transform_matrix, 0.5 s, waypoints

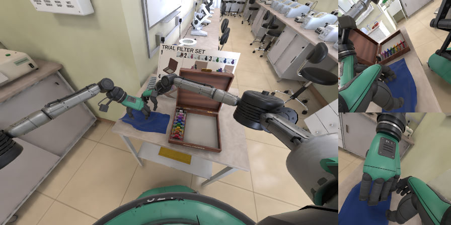R 560 43 66, -10 10 -99, 57 82 2, 55, tips 15 12 124, 21 82 125, 4 81 125, -12 82 122, -28 84 109. L 490 96 64, -2 -1 -100, 10 99 -1, 55, tips 15 -12 125, 21 -81 125, 4 -82 125, -12 -82 121, -28 -84 109. Base. Head -7 46. Camera 111 -10 547, 63 -9 -77, -13 -99 1
right matrix: -0.817 0.568 -0.104 0.560 0.560 0.823 0.098 0.043 0.141 0.022 -0.990 0.066; gripper: 0.055; thumb: 0.015 0.012 0.124; index: 0.021 0.082 0.125; middle: 0.004 0.081 0.125; ring: -0.012 0.082 0.122; little: -0.028 0.084 0.109
left matrix: -0.995 0.102 -0.016 0.490 0.102 0.995 -0.011 0.096 0.015 -0.013 -1.000 0.064; gripper: 0.055; thumb: 0.015 -0.012 0.125; index: 0.021 -0.081 0.125; middle: 0.004 -0.082 0.125; ring: -0.012 -0.082 0.121; little: -0.028 -0.084 0.109
base: 0.000 0.000 0.000
head: -0.127 0.809

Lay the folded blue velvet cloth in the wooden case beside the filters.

right matrix: -0.934 0.336 -0.122 0.558 0.328 0.941 0.079 0.061 0.141 0.034 -0.989 0.063; middle: 0.004 0.082 0.125; ring: -0.012 0.082 0.121
left matrix: -0.947 0.322 -0.005 0.484 0.322 0.947 -0.005 0.082 0.003 -0.007 -1.000 0.061; thumb: 0.015 -0.011 0.124; ring: -0.013 -0.082 0.122; little: -0.027 -0.084 0.109
head: -0.124 0.807
